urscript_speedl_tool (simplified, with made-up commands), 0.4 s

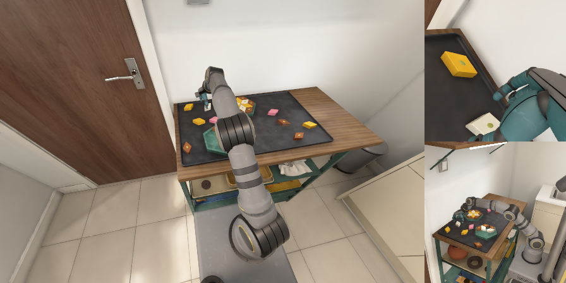R -44 468 648, 2 100 0, -44 1 90, 37, tips 13 5 104, 13 74 105, 6 37 62. Base. Camera 528, 0 77 64, 100 0 0

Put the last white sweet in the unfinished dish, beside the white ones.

speedl(in_tool([-0.028, 0.013, 0.001, 0.00, 0.01, -0.07]), a=5)
rq_move(137)
set_thumb([0.000, 0.000, 0.000])
set_index([0.000, 0.000, 0.000])
set_middle([0.000, 0.000, 0.000])
set_base([0.000, 0.000, 0.000])
